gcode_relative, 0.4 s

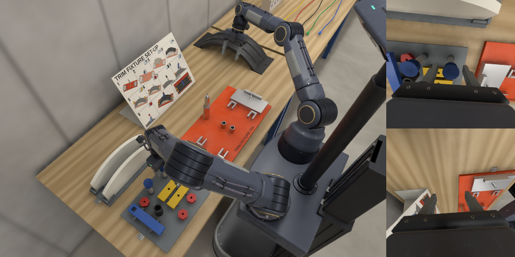R 576 -438 161, -1 43 -90, -100 0 1, 70. L 467 253 84, 0 0 -100, 0 -100 0, 60. Base. Camera 62 595 1046, 35 -48 -80, -81 -58 -1

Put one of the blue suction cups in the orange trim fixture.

T2 G91 G1 X0.4 Y0.1 Z-2.6 A0.4 B-0.3 C0.0 S20.3
